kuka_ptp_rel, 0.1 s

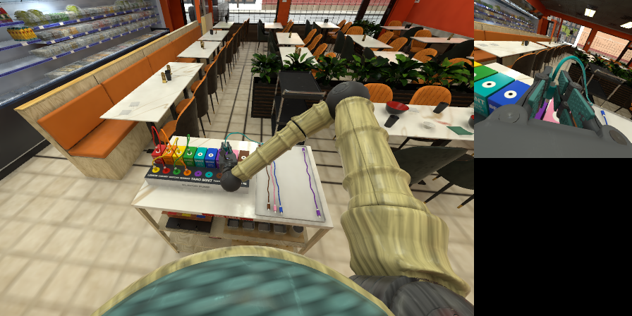R joints 100 28 45 123 -6 94 129, 758 -82 1115, 99 -5 -10, -5 -100 0, 14. Torso joints 839. Base. Head -11 46. Camera 129 -16 1689, 68 -14 -72, -19 -98 0

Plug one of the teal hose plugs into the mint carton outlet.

PTP_REL {A1 -1.73, A2 -3.02, A3 2.19, A4 -3.06, A5 1.96, A6 2.86, A7 -0.48}
GRIP(0.0)
